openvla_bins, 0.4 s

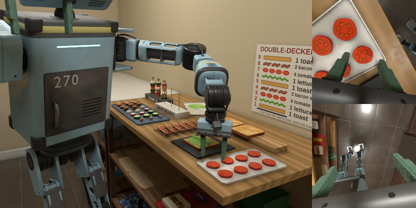R -249 -167 599, 1 97 25, -68 19 -71, 110. L 197 173 932, 0 97 26, -93 -9 35, 57. Base. Camera 457, 0 -97 -25

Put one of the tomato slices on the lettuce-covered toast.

128 128 128 128 128 128 255 130 139 133 126 128 129 133 128 128 128
